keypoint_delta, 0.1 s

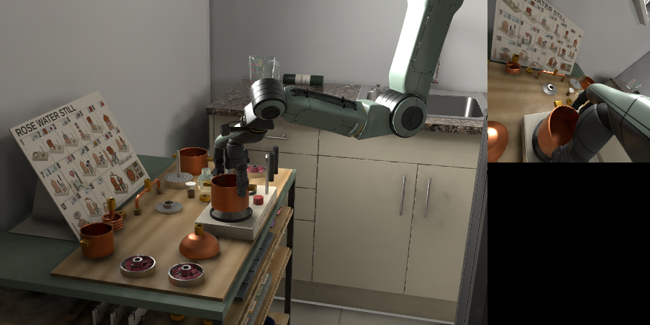R -28 518 1323, -1 100 1, -50 -2 87, 56, tips 19 5 149, 19 107 150, 8 53 76, -14 51 67. Base. Camera 1504, 0 33 94, 100 -1 0

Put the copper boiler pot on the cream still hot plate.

R500506500493499513508500486t503541495i504459495m500500500r500500500 B500500500
